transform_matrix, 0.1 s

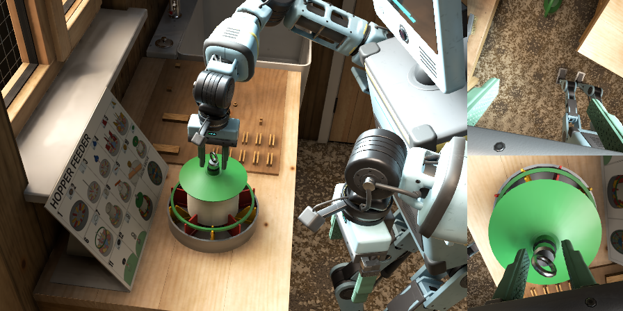R 510 -87 199, 0 1 -100, 96 -27 0, 41. L 359 376 398, 0 0 -100, 0 -100 0, 110. Base. Camera 633 862 1082, -13 -73 -67, -99 15 4
right matrix: 0.274 0.962 0.003 0.510 0.962 -0.274 0.008 -0.087 0.008 0.000 -1.000 0.199; gripper: 0.041
left matrix: 1.000 0.001 0.003 0.359 0.001 -1.000 -0.001 0.376 0.003 0.001 -1.000 0.398; gripper: 0.110
base: 0.000 0.000 0.000

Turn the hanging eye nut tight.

right matrix: 0.265 0.964 0.002 0.510 0.964 -0.265 0.008 -0.087 0.008 0.000 -1.000 0.199
